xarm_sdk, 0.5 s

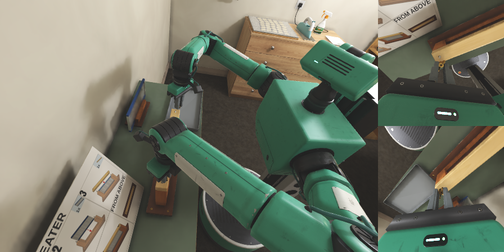R 524 -130 225, 0 0 -100, 64 77 0, 13. L 560 211 226, 0 0 -100, -64 -77 0, 13. Base. Camera 562 495 786, -11 -66 -74, -99 2 12
right.set_servo_cartesian([524.3, -130.3, 224.7, 179.9, -0.1, 140.6])
right.set_gripper_position(98)
left.set_servo_cartesian([560.2, 211.4, 225.7, -180.0, -0.1, -39.6])
left.set_gripper_position(101)
base.move(0.0, 0.0, 0.0)

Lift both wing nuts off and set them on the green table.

right.set_servo_cartesian([480.7, -125.2, 222.8, 179.9, 0.1, 119.9])
right.set_gripper_position(4)
left.set_servo_cartesian([517.0, 216.8, 223.2, -179.8, 0.3, -60.1])
left.set_gripper_position(2)
base.move(-0.1, -0.1, 0.0)
